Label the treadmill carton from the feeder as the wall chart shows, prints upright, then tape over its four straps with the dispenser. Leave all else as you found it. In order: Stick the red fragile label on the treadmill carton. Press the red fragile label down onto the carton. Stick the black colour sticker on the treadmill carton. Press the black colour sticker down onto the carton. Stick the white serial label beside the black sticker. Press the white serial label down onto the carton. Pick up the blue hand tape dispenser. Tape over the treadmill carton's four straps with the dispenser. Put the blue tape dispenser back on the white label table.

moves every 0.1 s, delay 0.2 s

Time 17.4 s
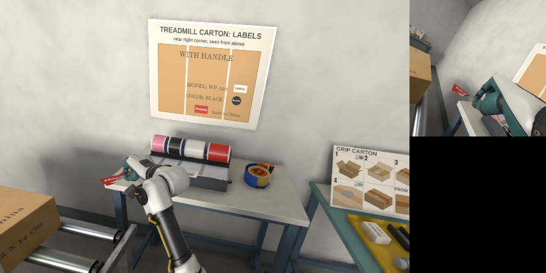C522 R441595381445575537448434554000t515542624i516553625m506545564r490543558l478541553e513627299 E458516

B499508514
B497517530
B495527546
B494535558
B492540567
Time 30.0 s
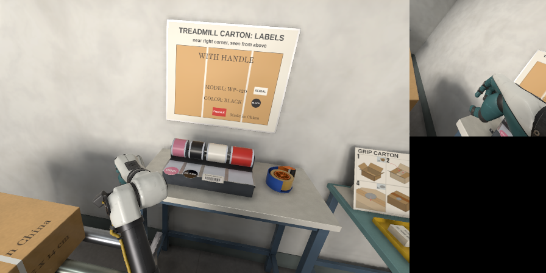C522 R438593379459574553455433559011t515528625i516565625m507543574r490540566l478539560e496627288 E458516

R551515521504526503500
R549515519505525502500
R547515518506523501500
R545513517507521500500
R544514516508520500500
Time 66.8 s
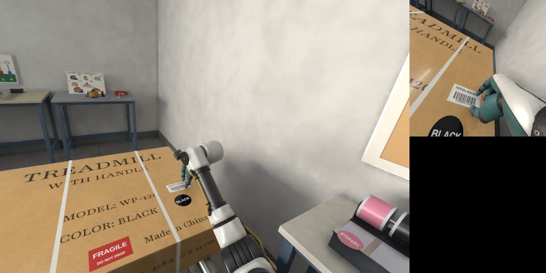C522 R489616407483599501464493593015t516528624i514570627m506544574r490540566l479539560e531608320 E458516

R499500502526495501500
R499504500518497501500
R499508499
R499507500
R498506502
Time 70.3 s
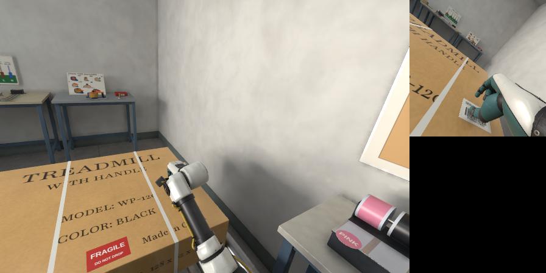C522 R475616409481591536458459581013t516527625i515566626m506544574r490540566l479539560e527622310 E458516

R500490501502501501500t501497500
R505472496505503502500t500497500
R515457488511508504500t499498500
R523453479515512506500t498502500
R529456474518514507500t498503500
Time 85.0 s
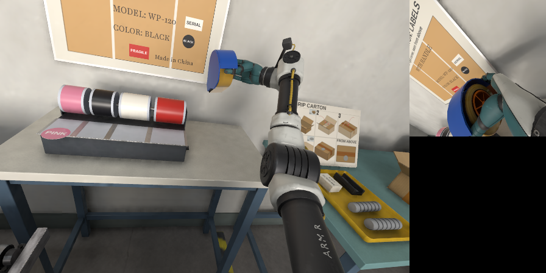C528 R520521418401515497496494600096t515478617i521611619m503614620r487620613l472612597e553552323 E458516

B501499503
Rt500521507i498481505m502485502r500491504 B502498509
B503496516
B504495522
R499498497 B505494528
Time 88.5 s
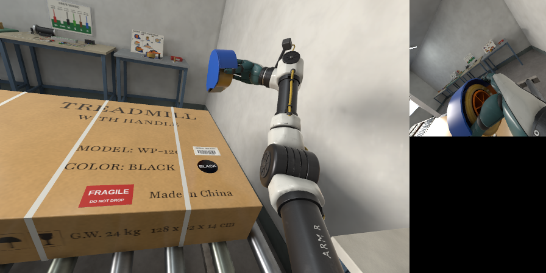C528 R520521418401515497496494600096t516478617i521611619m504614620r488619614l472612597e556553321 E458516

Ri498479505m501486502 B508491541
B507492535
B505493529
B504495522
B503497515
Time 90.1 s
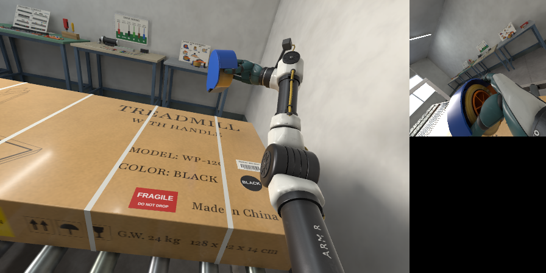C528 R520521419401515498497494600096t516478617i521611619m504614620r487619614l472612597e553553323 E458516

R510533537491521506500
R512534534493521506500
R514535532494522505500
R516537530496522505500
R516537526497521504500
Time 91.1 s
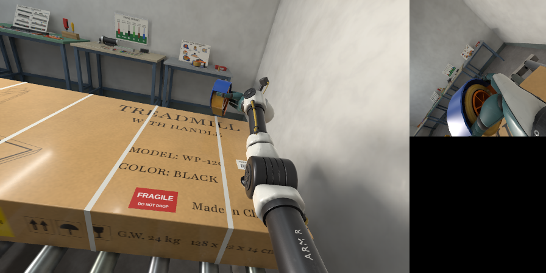C528 R531555449412505548548514587096t515478617i521611619m504614620r487619614l472612597e547562324 E458516

R499511494500499500500
R500509487499493500500
R501507479499486500500
R502507472498481500500
R503506469497480500500t500522507r498490504
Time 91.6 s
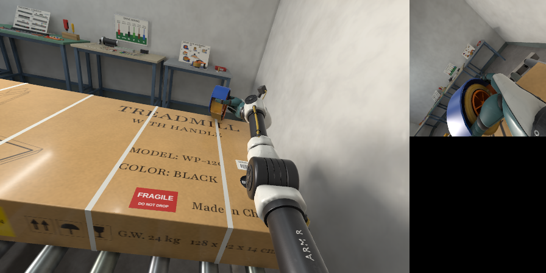C528 R531559448410504544544512589096t515478617i523611619m506614620r490620613l472612597e548562325 E458516

R504505466497479500500
R504505465497480500500
R503504474497486501500
R501504485
hold
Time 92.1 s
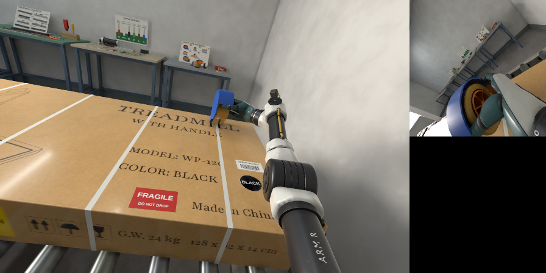C528 R533559434401504514514510598096t516478617i524611619m506614620r490620613l472612597e558561323 E458516

R498504494t501522507m498486502
hold
hold
hold
hold
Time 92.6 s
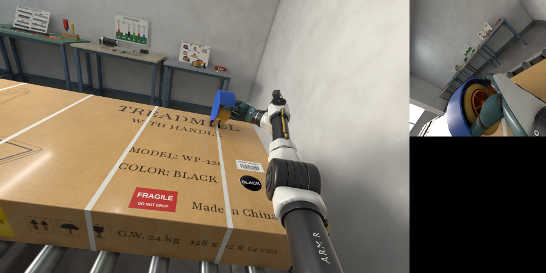C528 R533559433401504513513510599096t517478618i524611619m506614620r489620613l472612597e558561323 E458516

hold
Re501506500
R498503494
hold
hold
hold
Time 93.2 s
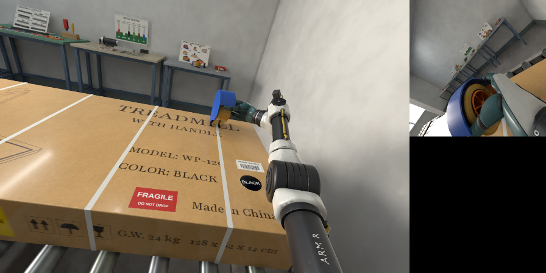C528 R533558433401504513513510599096t517478618i523611619m506614620r489620613l472612597e559562323 E458516

B499501500
B495507499
Rt501522507r498489505 B488517497
B479530494
B472540492
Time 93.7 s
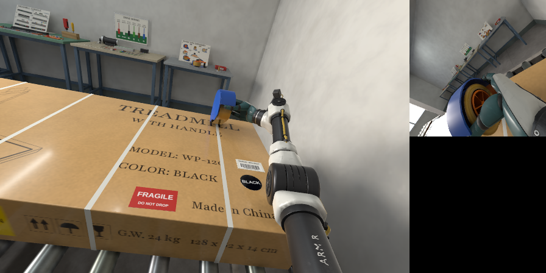C528 R533558433401504513513510599096t517478618i523611619m506614620r489620613l472612597e559563322 E458516

B467548491
R497503491495500500500 B465551491
B467549491
B470543492
B476534494
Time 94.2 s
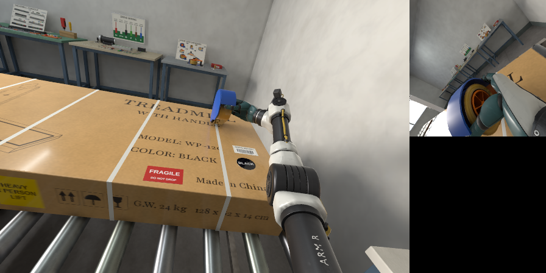C528 R533558432401504512513510599096t517478618i523611619m505614620r488619614l472612597e559564322 E458516

R500505499 B484523496
B492511498
Rt499522507m501486502r500489505 B493509498
B487516496
R499503495 B478529494
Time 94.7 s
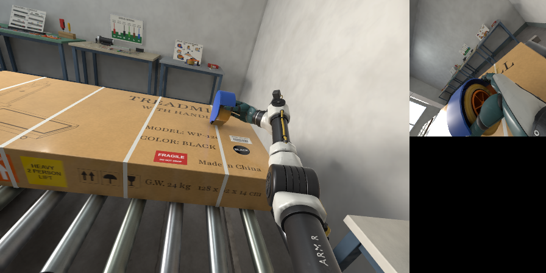C528 R533558433401504512513511599096t517478618i522611619m505614620r488619614l472612597e559564324 E458516

Rm498487502r498488505 B469539492
B464547490
B463548490
B464546490
B468539492
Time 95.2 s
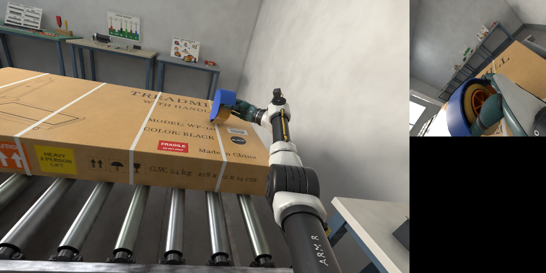C528 R532558432401504512512511599096t517478618i523611619m506614621r489619614l472612597e559564322 E458516

B476531494
B485519496
B493509498
B492510498
B484520496
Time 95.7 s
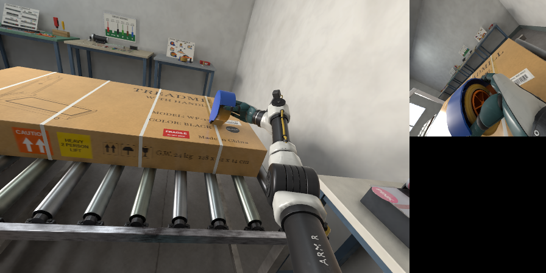C528 R532558433401504512512511599096t517478618i523611619m505614621r488619614l472612597e559564324 E458516

B473532494
Rt499533509i496484504m497492500r498492503 B466541493
B462546492
B461547492
B463544492
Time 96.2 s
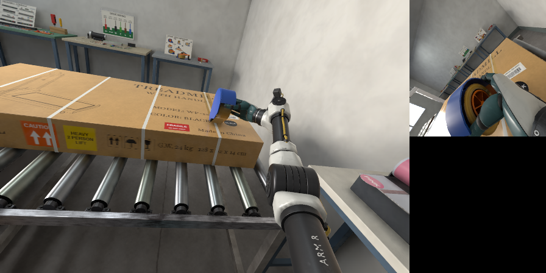C529 R532558432401504512512511599096t518478618i524611619m506614621r489619614l472612597e559564322 E458516

Rt501530508i498481505m499489501 B469536493
B478526495
B488515497
hold
hold
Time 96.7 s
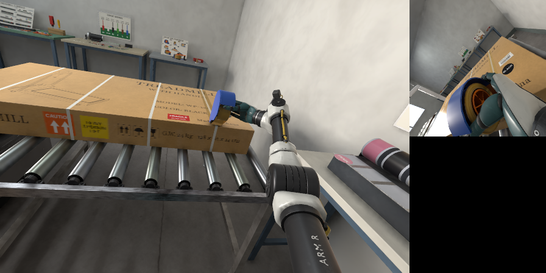C528 R532558433401504512512511599096t518480619i523613618m506616619r489622613l472612597e559564324 E458516

hold
Rt496529507i497480505r499491504
Rt494529507
hold
hold
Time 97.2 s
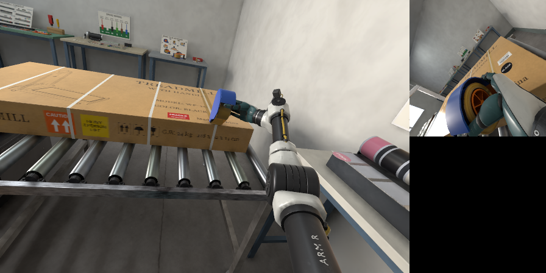C528 R533558433401504512513512598096t522480618i523613618m506616619r489621613l472612597e559563323 E458516

R500497497500500500500t495527508m500489502r500490504
R500494497
R500490496
R499484495t495529508i499482505r501492503
R500479494500501500500
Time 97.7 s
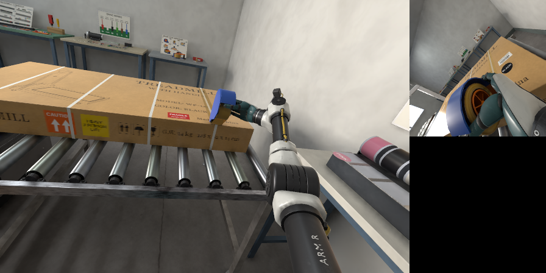C528 R533558432401505512513512598096t519479618i522612618m505615619r488620614l472612597e559563323 E458516

R504479498499504500500
R509485504498508500500t500528508
R514492511498512500500
R517496514498515500500
R519497515498517500500
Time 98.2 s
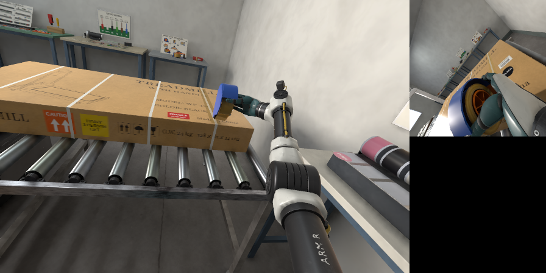C528 R535551434402505517517514598096t515479618i522612618m504616619r488621613l472612597e559561323 E458516

R520495514499517500500t502528507
R521494513500517500500
R521491512501517500500
R521489510502517500500
R520487508503516500500t500525507i498481505m501488501r501490504
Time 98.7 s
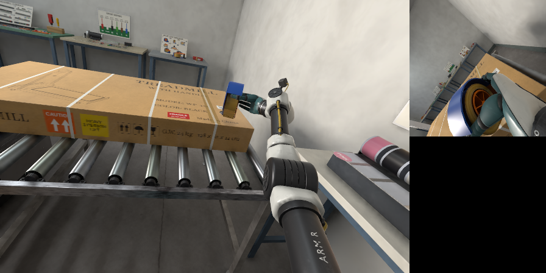C528 R544550443409506541541516590096t517481618i522612618m504615619r488621613l472612597e556560323 E458516

R513490503502511500500
R506493499
hold
R499497495
hold
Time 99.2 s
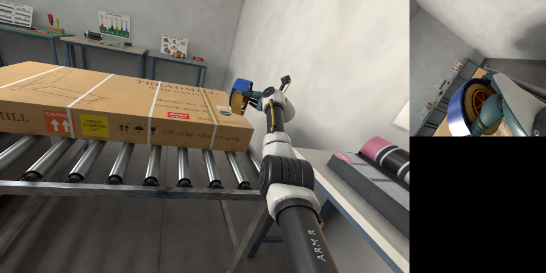C528 R552547449419505559559514580096t517480618i522612618m504615619r488620613l472612597e554559323 E458516

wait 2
Rt500524507i499481505m502489502r501490504
hold
B502499501
B506496502
B511493504
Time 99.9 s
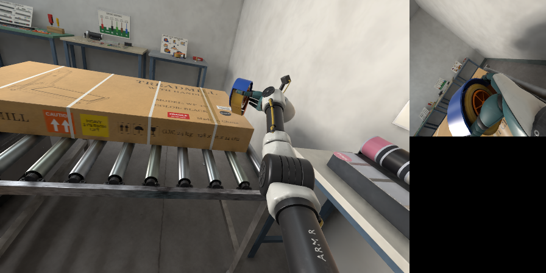C528 R552547449419505559559514580096t517480618i522612619m504615619r488620613l472612597e554559323 E458516

B516490506
B521487508
B526485509
B530482511
B533480513
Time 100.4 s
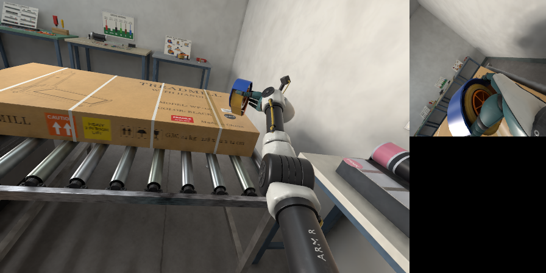C528 R552547449419505559559514580096t517479618i522612619m505615619r488620613l472612597e554559324 E458516

B537478514
B540476515
B543474516
Rt501524507i499482505r500490504 B546473517
B548472517
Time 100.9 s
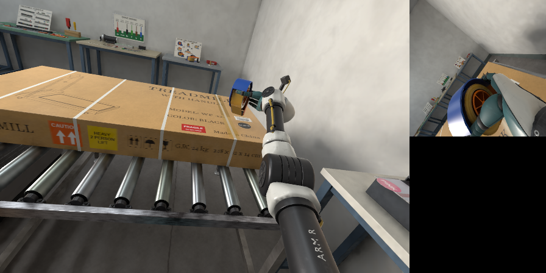C528 R552547449419505559559514580096t517479618i522612619m505615619r488620613l472612597e555559321 E458516

B550470519
B551470519
B552469519
B553469519
B552469520
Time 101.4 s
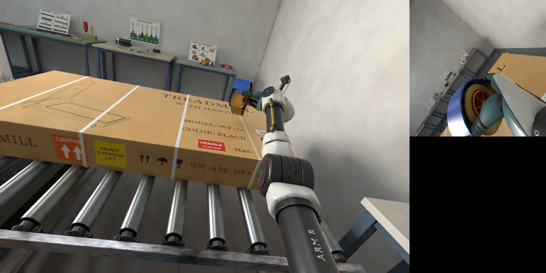C528 R552547449419505559559514580096t517479618i521611619m505614619r487619613l472612597e555559320 E458516

B552470520
Rt500523508m501489502r501491504 B551470519
B549471518
B547472517
B545473517
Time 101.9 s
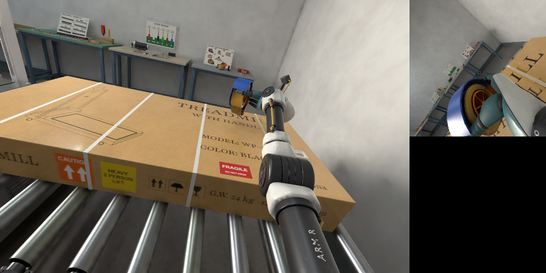C528 R552547449419505559559514580096t517478618i521611619m505614620r487619613l472612597e555559320 E458516

Rt500525507i499483504m501490501 B542475516
B539477515
B536479513
R499497493t499523507r501490504 B532481512
B527483510
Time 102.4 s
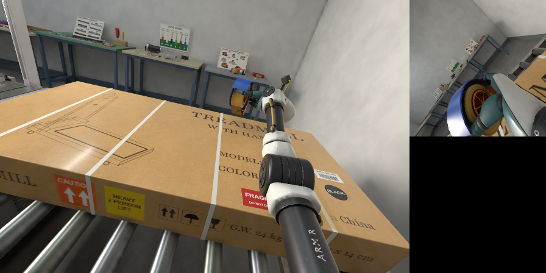C529 R553547449419505559559514580096t517479618i521611619m504614620r487619614l472612597e555559321 E458516

B523486508
B519489507
B514492505
B509494504
hold
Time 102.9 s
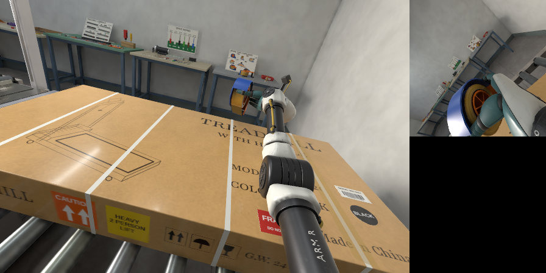C529 R553547448419505559559514580096t517479618i521611619m504614619r487619614l472612597e555560322 E458516

R500497493
hold
Rm501489502
hold
hold
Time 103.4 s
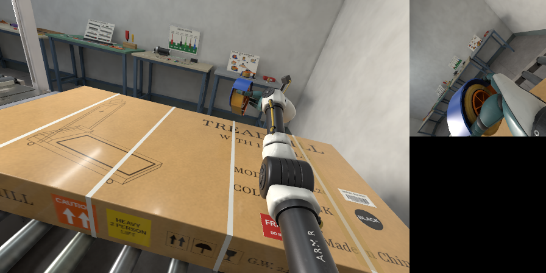C528 R553547449419505559559514580096t517479618i521611619m504614620r487619614l472612597e554560323 E458516

hold
hold
R500505494501498500500
R500514493502496500500
R501521492502495500500
R501519492502495501500
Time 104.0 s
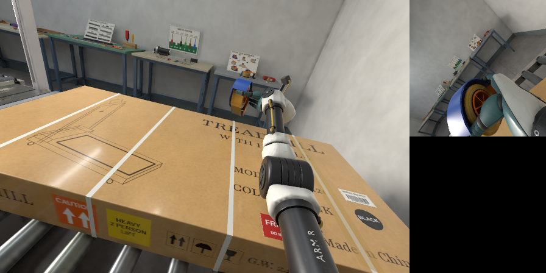C528 R552549449418504557557514581096t517479618i521611619m504614620r487619614l472612597e556561323 E458516

R500516493501496501500
R500513493501497500500
R499508493
R500507492500499500500t499522507r502489505
R499506488499495500500
